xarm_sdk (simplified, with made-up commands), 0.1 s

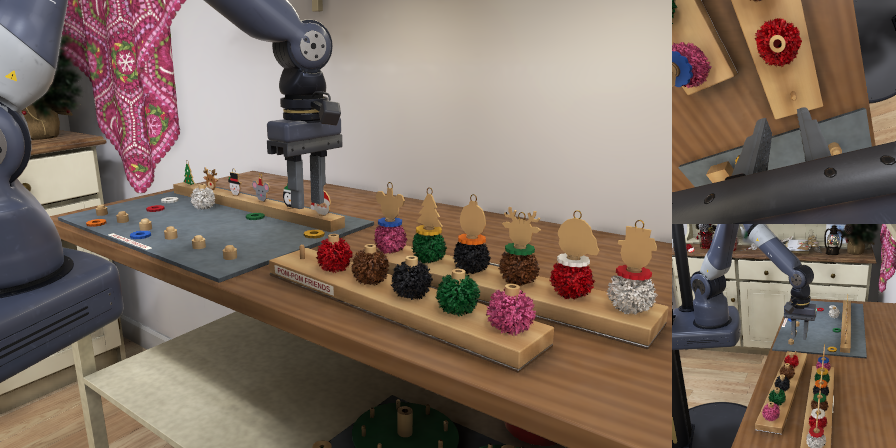R 398 -252 121, -1 0 -100, -94 33 1, 30. Base. Camera -386 -686 348, 86 42 -29, 43 -90 -3
arm.set_servo_cartesian([398.1, -252.0, 121.1, 179.5, 0.0, -109.6])
arm.set_gripper_position(233)
base.move(0.0, 0.0, 0.0)

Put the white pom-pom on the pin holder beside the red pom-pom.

arm.set_servo_cartesian([425.0, -206.7, 122.4, 179.5, 0.2, -109.6])
base.move(-0.1, -0.1, 0.0)
